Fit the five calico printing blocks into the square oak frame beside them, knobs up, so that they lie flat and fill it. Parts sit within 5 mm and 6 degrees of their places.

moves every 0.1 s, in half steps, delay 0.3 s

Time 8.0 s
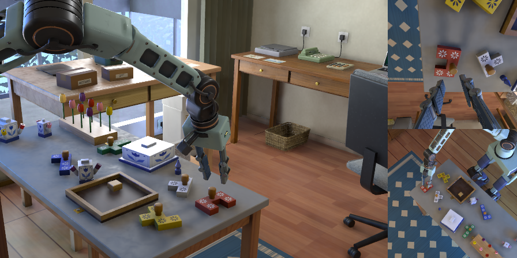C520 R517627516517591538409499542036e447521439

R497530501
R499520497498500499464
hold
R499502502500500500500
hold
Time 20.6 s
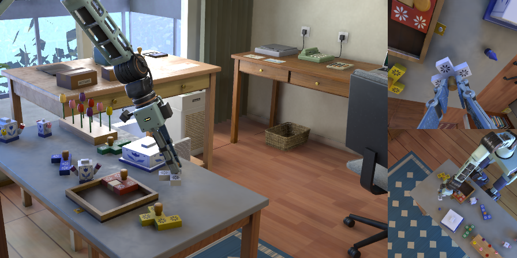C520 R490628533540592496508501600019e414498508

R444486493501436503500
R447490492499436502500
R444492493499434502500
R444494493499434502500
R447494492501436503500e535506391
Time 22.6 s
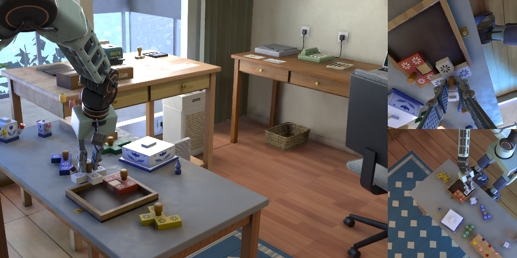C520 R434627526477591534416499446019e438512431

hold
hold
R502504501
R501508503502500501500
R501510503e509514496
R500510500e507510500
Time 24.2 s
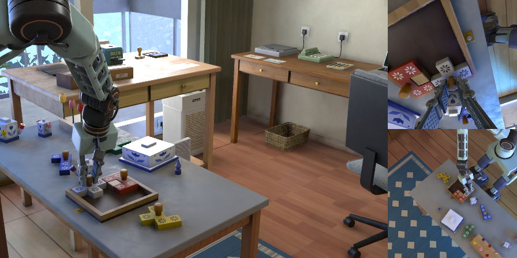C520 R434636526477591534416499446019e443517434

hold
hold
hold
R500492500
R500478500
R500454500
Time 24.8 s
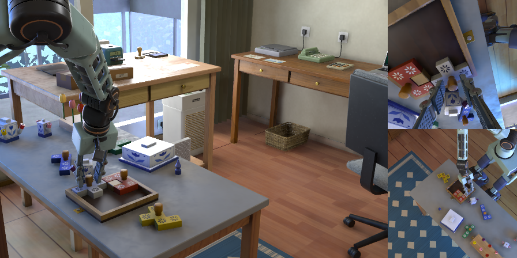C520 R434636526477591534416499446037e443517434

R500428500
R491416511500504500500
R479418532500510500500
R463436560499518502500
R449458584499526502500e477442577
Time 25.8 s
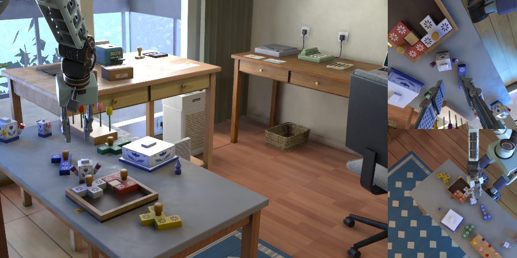C520 R422612546486592537406499466037e430496446

R459544567502522501500e456490616
R469554549503516499500e453498609
R482558531501510498500e455504594
R491554516500506500500e460508576
R497540505e471506555
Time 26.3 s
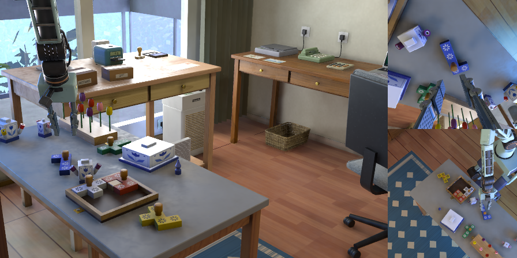C520 R408619568495592539401499490037e417487480

R500526500e481504533
Re489502515
hold
hold
hold
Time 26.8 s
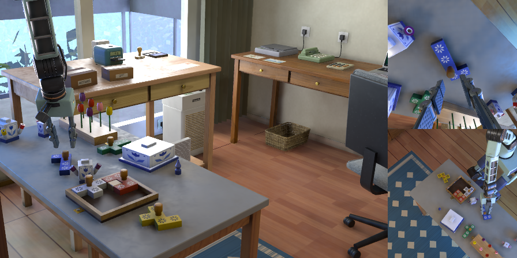C520 R406630571497592539400499494037e409489498

R499518497
R499534497
R499536502
R502532501
R501524498e473508535
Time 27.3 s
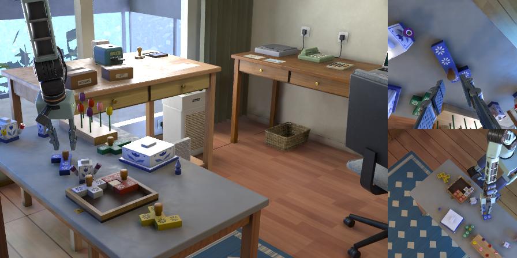C520 R406632570497592539400499494037e408490500

R500514500501500498463e476504525
Re490502510
hold
R500500500
hold
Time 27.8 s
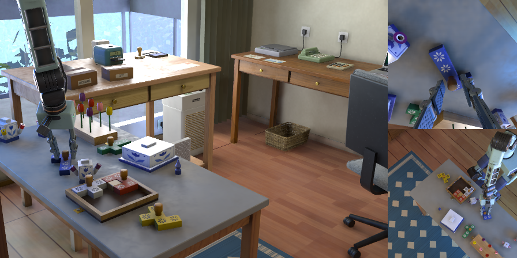C520 R406639570497592539400500494035e402493510

hold
hold
hold
R500498500
R500484500
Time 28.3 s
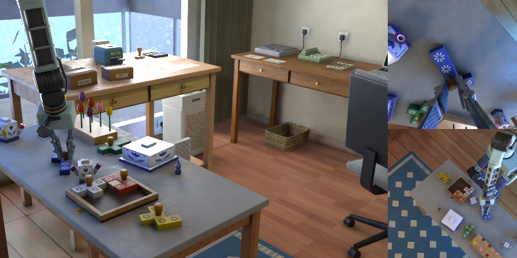C520 R406639570497592539400500494019e402493510

R498468499
R500442500
R500422500
R503404499
R505398496499502502500
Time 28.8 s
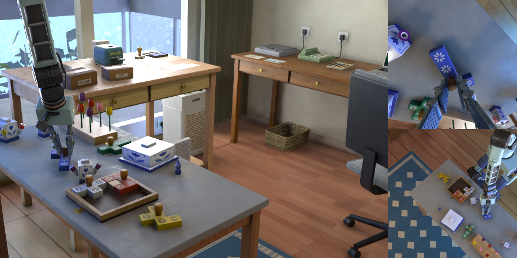C520 R406634570498592539400500494019e403491506

R519412483501510503500
R539432465502518501500
R563452444502530501500
R580468426500538500500
R586482418499542502500
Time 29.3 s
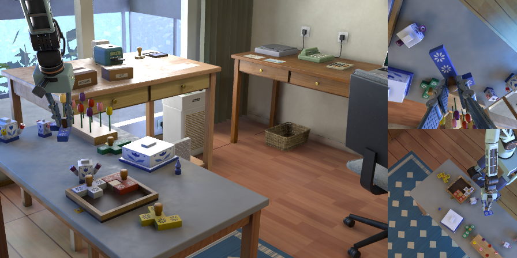C520 R409610568499592539400500499019e412484480

R589488418500544500500
R588492415498544499500
R588494415498544499500
R588500415498544499500
R589506418498544499500
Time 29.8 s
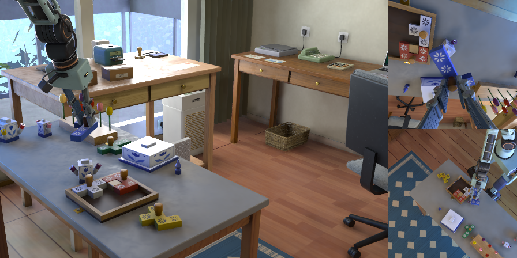C520 R431603548513592537406499535019e402477463

R589516418498544499500
R586526418498544499500
R573546429501538498500
R558564443499530497500
R534570464498518499500
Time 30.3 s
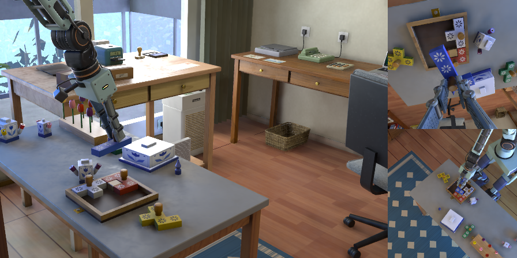C520 R455605525526592528428499569019e397476459

R512564486
R502558497498502499500
R499554502
R499542502
R500528500
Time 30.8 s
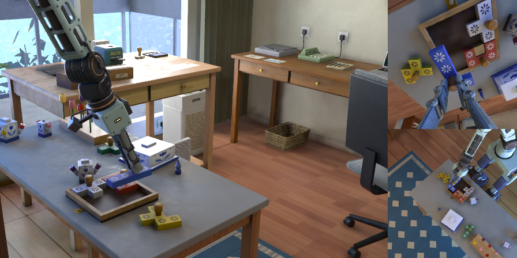C520 R465622514531592523442499582019e407480471

R500516500
hold
hold
hold
R498504499498500499500
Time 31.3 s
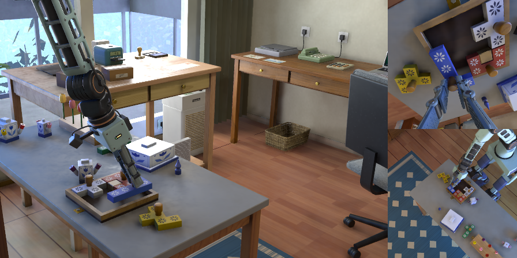C520 R465631514532592522443500582019e411485485

R498510499
R497512501498500499500
R498510499
R498514499e503510527
R500520500e506516529
R502520501
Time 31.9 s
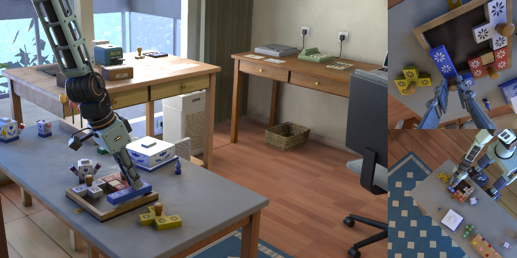C520 R465632514532592521443501582019e411486489

R500514500
hold
hold
hold
R500500500500500500518
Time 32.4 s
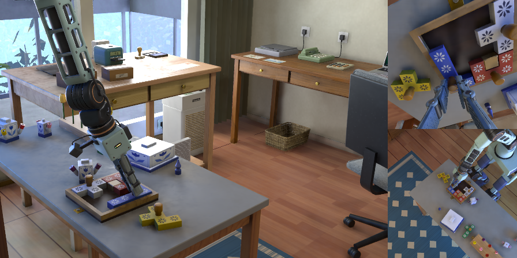C520 R465637514533592521443502582019e412489495

hold
hold
hold
R500498500
R500486500
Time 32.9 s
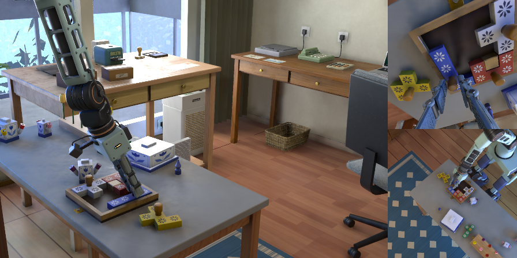C520 R465637514533592521443502582034e412489495

R501472498
R503462495500504500500
R510458487500512500500
R528462468500526500500
R545470450502542501500
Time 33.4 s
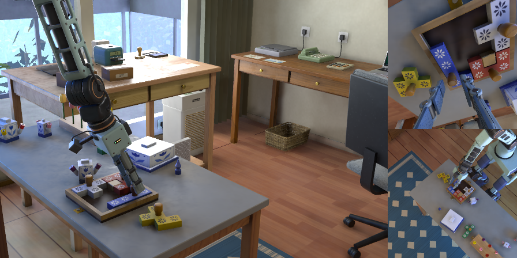C520 R465633514533592521443502582037e411487492

R553484440502552501500
R553492436502556501500
R545506445500548500500
R537516457500538500500
R524522475498522499500
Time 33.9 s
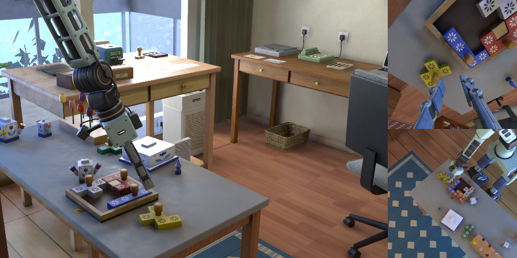C520 R475625502537592509474501597037e408483483

R511520488498510499500
R504512498
hold
hold
hold
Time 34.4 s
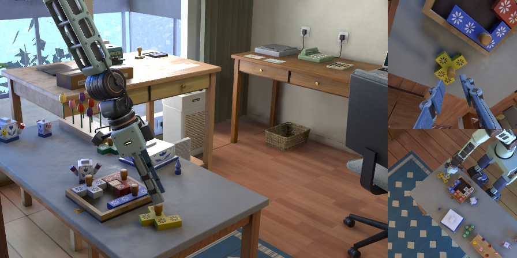C520 R482629494538592500498501600037e413487489

R500518500
R500534500
R499538502503500499500
R499532502
R498524499500500500500
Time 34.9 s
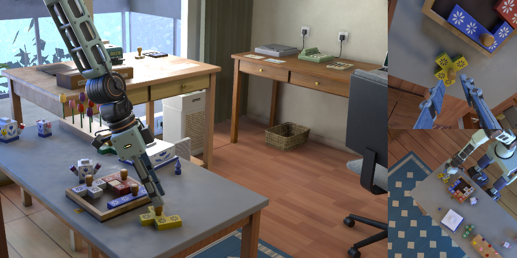C520 R482632494539592500498501600037e414488491

R500514500500500500463
R500506500500500500500
hold
hold
hold
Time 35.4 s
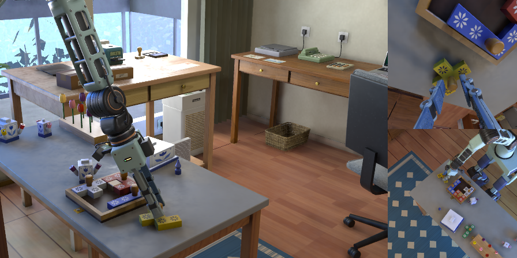C520 R482639494539592501498500600031e418494497

hold
R500498500
R500484500
R499466502
R487440511500496500500
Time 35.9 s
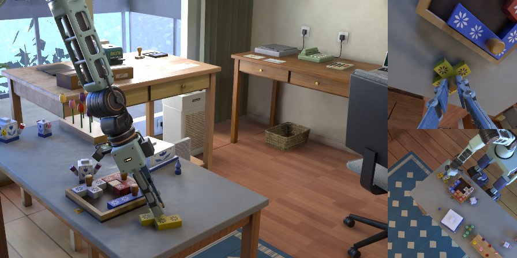C520 R482639494539592500498500600019e418494497

R470424524500490500500
R444428544500482500500
R424448560500474500500
R411466571500470500500
R406480575499470502500
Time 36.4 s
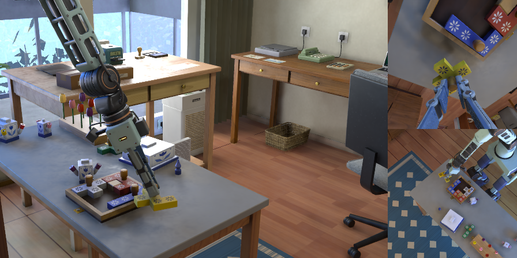C520 R477625498539592502493500600019e409485489

R412500569499472502500
R424520560500476500500
R449542540500484500500
R475556520502492501500
R494550506502496501500e510534566
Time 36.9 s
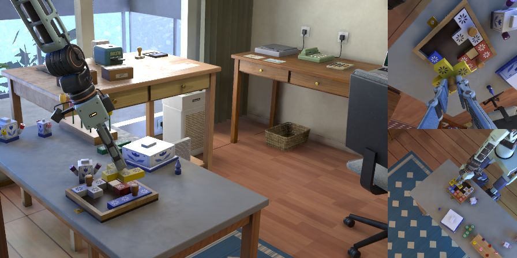C520 R456619515537592511470501595019e390478488

R500530500
R498514499
hold
hold
hold
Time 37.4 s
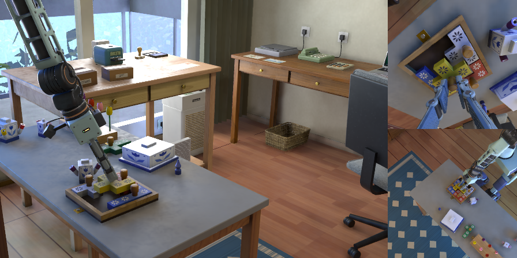C520 R449630520536592515462500592019e389485505

R500504500
R500508500
R499510502500502500500
R500510500
R500514500
R500520500
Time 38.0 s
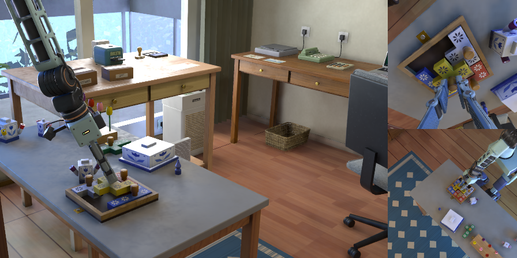C520 R449631520536592515462500592019e389486507

R500518500
R500514500
hold
hold
hold
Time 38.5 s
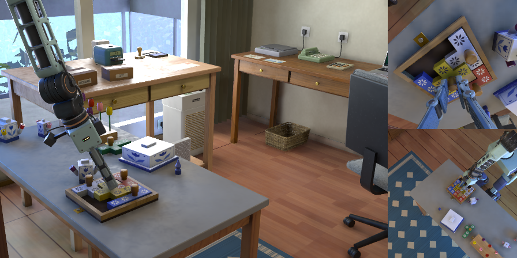C520 R449636520536592514462500593019e390490512

R500500500500500500518
hold
hold
hold
hold
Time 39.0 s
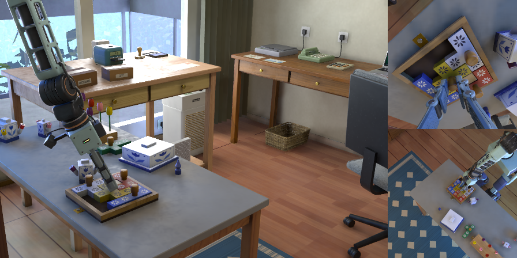C520 R449637520536592514463500593021e391490513

hold
R500498500
R500484500
R500466500
R498440508500498500500
R495422525
R490424557500494500500
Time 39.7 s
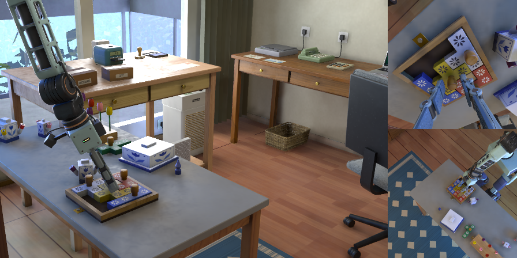C520 R449635520536592514462500593037e390489512

R486438589500488500500
R481458609500486500500
R479472617500486500500
R478484619500486500500
R479490620500484500500
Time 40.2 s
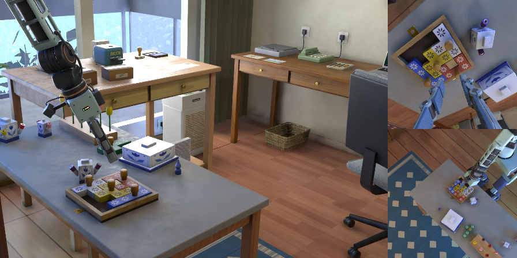C520 R447618532536592516458500591037e385478492

R478494621502484501500
R479498620503484499500
R478504621503484499500e516532553
R479512617503486499500e520540558
R481528614503486499500
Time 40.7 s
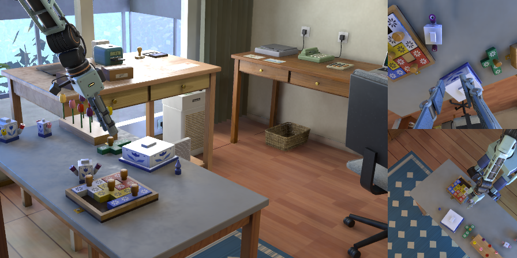C520 R442613564533592520446501584037e387482501

R482546603503488499500
R487560575501490498500
R493562544
R498548520503496499500
R500532507
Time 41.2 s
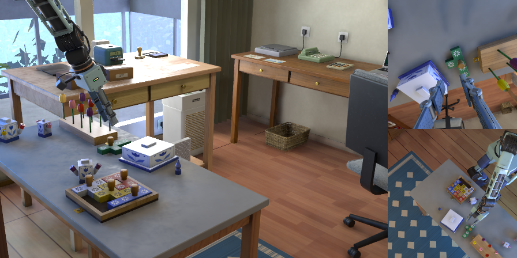C520 R436619595530592525436501576037e391494518

R500516500
hold
hold
hold
R501516498
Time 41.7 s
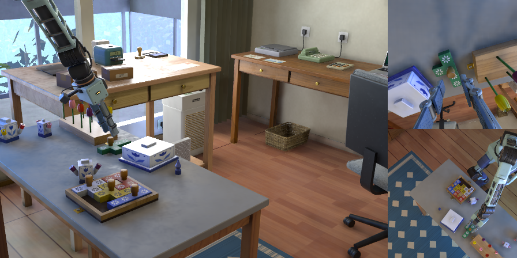C520 R435630601530592526433501574037e391502526

R501532498
R500538500
R499532502
R500522500
R500514500500500500463
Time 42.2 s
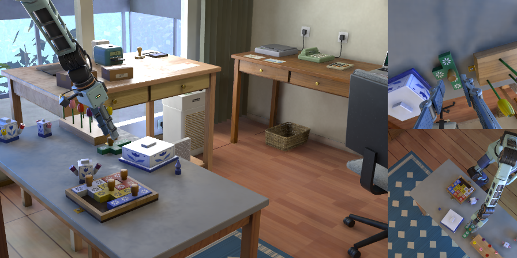C520 R435634601530592526433501574037e391504528

hold
hold
hold
hold
hold
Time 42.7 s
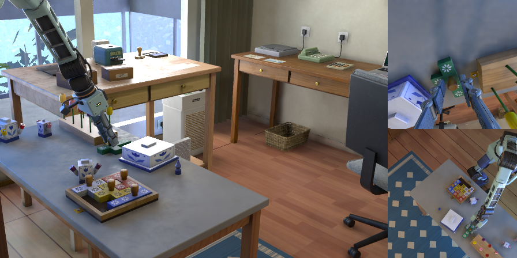C520 R435639601530592526433501574029e391507531

R500498500
R500484500
R500464500
R501434498
R501410498
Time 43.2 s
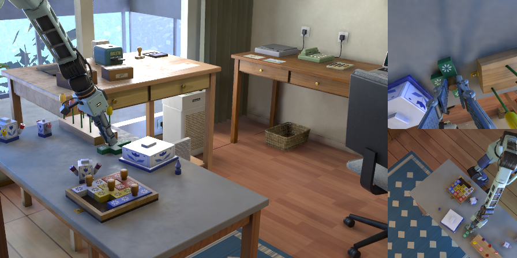C520 R435639601530592526433501574019e391507531

R502394489500494500500
R504394472500488500500
R506412441499474502500
R511432414499462502500
R512456399500456500500
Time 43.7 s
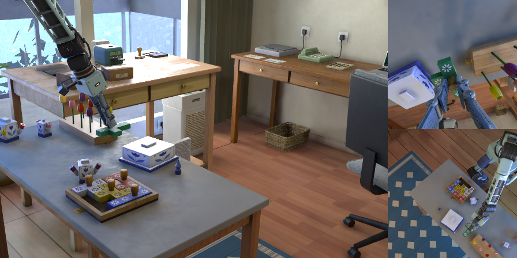C520 R435620600530592527432501573019e391496520

R510472399500454500500
R510482402499454502500e523472405
R510486407499458502500e513480417
R510492407500458500500e509484424
R510494402500456500500e503488430
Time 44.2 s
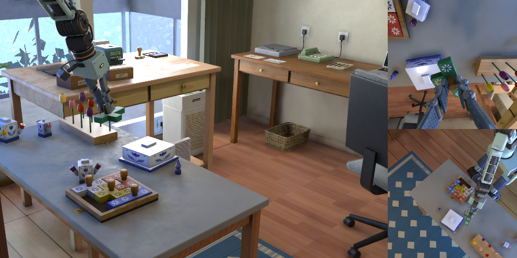C520 R437604578519592536412500547019e399482492

R512494396499454502500e499490435
R512494391499452502500e498494439
R512498387500448500500e504498440
R510504386500448500500
R510510386498450499500
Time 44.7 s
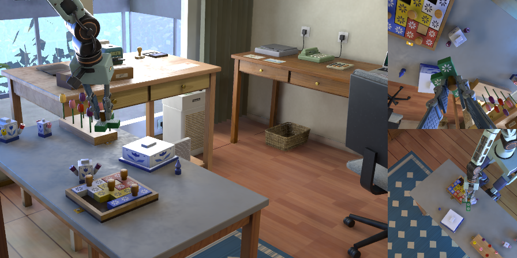C520 R440600552502591540400499508019e400477471

R512518387498450499500
R513534390497450501500
R513552394497454501500
R509578420497466501500
R506594450498478499500
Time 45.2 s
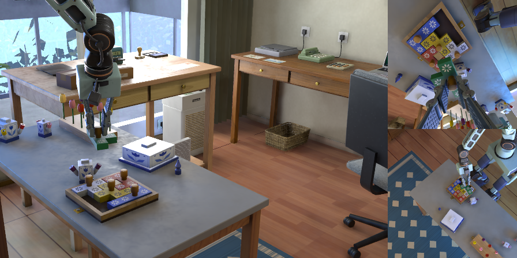C520 R442602522484591538408500462019e402477457

R504592477
R501578491498496499500
R498554499
R500532500
R500514500
